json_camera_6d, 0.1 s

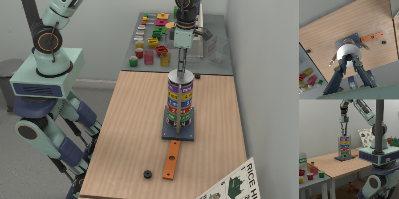R 119 -111 1156, -1 77 64, -24 62 -74, 19. Base. Camera 934, -2 -77 -64
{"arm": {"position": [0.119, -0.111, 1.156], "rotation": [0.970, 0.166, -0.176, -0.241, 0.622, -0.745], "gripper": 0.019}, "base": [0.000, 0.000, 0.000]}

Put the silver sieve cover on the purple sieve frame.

{"arm": {"position": [0.119, -0.103, 1.163], "rotation": [0.970, 0.165, -0.176, -0.241, 0.622, -0.745], "gripper": 0.032}, "base": [0.000, 0.000, 0.000]}
